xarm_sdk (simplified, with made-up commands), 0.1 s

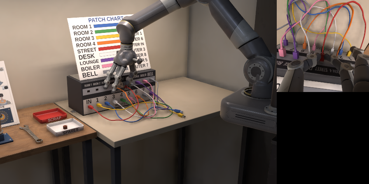R 691 105 134, 10 -3 -99, 15 99 -2, 8, tips 0 -18 175, 30 95 176, 0 13 177, -30 95 176. Base. Camera -401 1374 604, 59 -75 -29, -78 -62 0
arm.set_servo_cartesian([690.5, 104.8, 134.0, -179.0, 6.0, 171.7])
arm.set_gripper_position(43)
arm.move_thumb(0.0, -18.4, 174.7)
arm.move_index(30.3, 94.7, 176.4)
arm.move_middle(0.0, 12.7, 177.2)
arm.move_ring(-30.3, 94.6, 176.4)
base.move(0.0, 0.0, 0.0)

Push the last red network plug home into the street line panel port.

arm.set_servo_cartesian([695.1, 102.6, 133.6, -179.0, 6.9, 172.2])
arm.set_gripper_position(0)
arm.move_thumb(0.0, 5.2, 164.0)
arm.move_index(30.3, 95.4, 175.7)
arm.move_middle(0.0, -23.2, 156.3)
arm.move_ring(-30.3, 95.3, 176.4)
base.move(-0.1, 0.0, 0.0)
